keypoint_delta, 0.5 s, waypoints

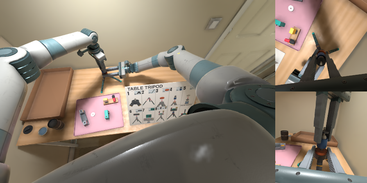R -256 673 536, -99 14 -10, -10 0 99, 40. L -256 626 535, 0 100 0, -73 0 68, 32. Base. Camera 1611, 0 87 48, 100 0 0

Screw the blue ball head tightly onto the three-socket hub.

R500500499498499511500499491 L500502499505499495493499506 B500500500
